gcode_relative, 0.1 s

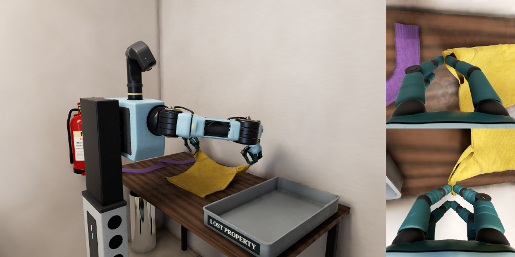R 625 -188 138, 37 26 -89, -10 97 24, 0, tips 18 -4 131, 19 11 132, -19 6 132, -19 -5 132. L 587 232 125, 36 -26 -90, -10 -97 24, 0, tips 19 -3 129, 19 -18 131, -19 -40 131, -19 37 131. Base. Camera -472 -1013 562, 63 75 -18, 77 -64 0

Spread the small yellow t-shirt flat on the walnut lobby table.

T1 G91 G1 X-3.4 Y0.9 Z0.1
T2 G91 G1 X-3.7 Y0.4 Z-0.1 A0.0 B0.0 C0.0 S0.5
M100 (base) 3.6 0.0 0.0
